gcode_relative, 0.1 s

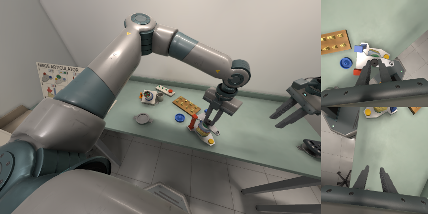R 601 -317 171, 0 1 -100, 97 26 0, 38. L 513 -53 126, 0 0 -100, -42 -91 0, 25. Base. Head 25 47. Camera 127 33 563, 62 29 -73, 43 -90 0

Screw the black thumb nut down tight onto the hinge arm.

T2 G91 G1 X0.0 Y0.0 Z0.0 A0.0 B0.0 C-11.7 S0.0
